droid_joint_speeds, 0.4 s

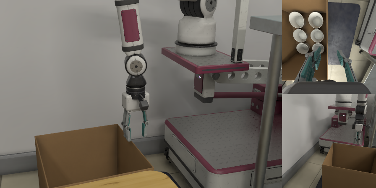R joints -26 59 7 127 42 -7 73, 671 193 398, -1 1 -100, -100 -9 1, 51. Torso joints 128. Camera 978 1239 909, -28 -90 -32, -96 29 1

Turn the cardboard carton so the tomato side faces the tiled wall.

[0.10, 0.44, 0.07, -0.31, -0.07, -0.15, -0.03, 0.91, 0.000]
